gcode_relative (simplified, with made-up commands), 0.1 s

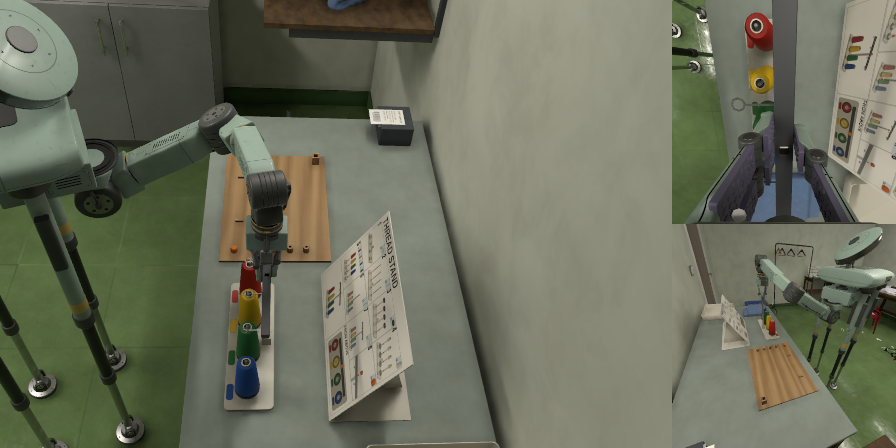R 516 -420 1088, 0 0 -100, 93 -36 0, 18. Base. Camera 230 -1210 2187, 33 58 -74, 91 -41 8

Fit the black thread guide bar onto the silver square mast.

G91 G1 X0.1 Y0.0 Z-2.9 A0.0 B0.0 C0.0 S9.5
